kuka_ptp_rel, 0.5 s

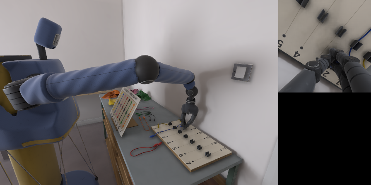R joints 103 14 -117 63 -73 22 0, 979 -107 52, 1 1 -100, -76 65 0, 0, tips 0 16 178, 15 21 187, -15 18 187. Torso joints 563. Base. Camera 520 -889 566, 13 95 -29, 99 -14 -1

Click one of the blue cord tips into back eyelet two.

PTP_REL {A1 -0.07, A2 -0.09, A3 -0.07, A4 -0.24, A5 0.00, A6 0.10, A7 -0.14}
SET_thumb({thumb_x 0.0, thumb_y -21.6, thumb_z 13.1})
SET_index({index_x 0.0, index_y -4.8, index_z -17.4})
SET_middle({middle_x 0.0, middle_y -4.8, middle_z -18.7})
